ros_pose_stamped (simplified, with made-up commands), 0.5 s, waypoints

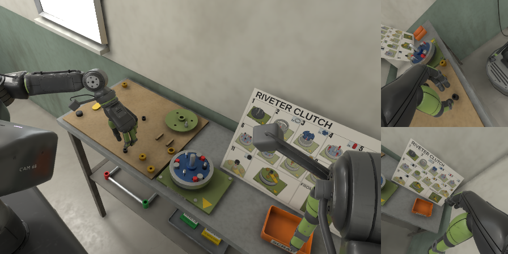R 357 -338 383, 0 0 -100, 100 0 0, 96, tips 15 -12 123, 21 106 124, 4 106 125, -13 107 122, -28 104 102. L 392 232 68, 0 1 -100, -12 99 1, 24, tips 15 -27 124, 24 -67 125, 6 -67 125, -10 -40 66, -22 -39 59. Base. Camera 79 -305 736, 56 44 -70, 67 -74 7
right_pose: {position: {x: 0.3568, y: -0.3382, z: 0.3826}, orientation: {x: -0.707, y: -0.707, z: 0.000, w: 0.001}}
right_gripper: {position: 0.0960}
right_thumb: {thumb_x: 0.0149, thumb_y: -0.0120, thumb_z: 0.1231}
right_index: {index_x: 0.0211, index_y: 0.1056, index_z: 0.1242}
right_middle: {middle_x: 0.0039, middle_y: 0.1063, middle_z: 0.1253}
right_ring: {ring_x: -0.0125, ring_y: 0.1067, ring_z: 0.1216}
right_little: {little_x: -0.0281, little_y: 0.1044, little_z: 0.1022}
left_pose: {position: {x: 0.3917, y: 0.2324, z: 0.0675}, orientation: {x: 0.060, y: -0.998, z: -0.003, w: 0.001}}
left_gripper: {position: 0.0244}
left_thumb: {thumb_x: 0.0153, thumb_y: -0.0271, thumb_z: 0.1242}
left_index: {index_x: 0.0241, index_y: -0.0666, index_z: 0.1252}
left_middle: {middle_x: 0.0060, middle_y: -0.0665, middle_z: 0.1254}
left_ring: {ring_x: -0.0102, ring_y: -0.0398, ring_z: 0.0659}
left_little: {little_x: -0.0215, little_y: -0.0392, little_z: 0.0594}
base: {forward: 0.0000, left: 0.0000, turn_left: 0.000}

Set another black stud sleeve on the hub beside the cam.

right_pose: {position: {x: 0.3567, y: -0.3381, z: 0.3826}, orientation: {x: -0.707, y: -0.707, z: 0.000, w: 0.002}}
left_pose: {position: {x: 0.3901, y: 0.2334, z: 0.0247}, orientation: {x: 0.064, y: -0.998, z: -0.003, w: 0.001}}
left_thumb: {thumb_x: 0.0153, thumb_y: -0.0273, thumb_z: 0.1242}
left_middle: {middle_x: 0.0060, middle_y: -0.0670, middle_z: 0.1256}
left_ring: {ring_x: -0.0102, ring_y: -0.0397, ring_z: 0.0658}
left_little: {little_x: -0.0212, little_y: -0.0390, little_z: 0.0590}
base: {forward: 0.0000, left: 0.0002, turn_left: 0.000}
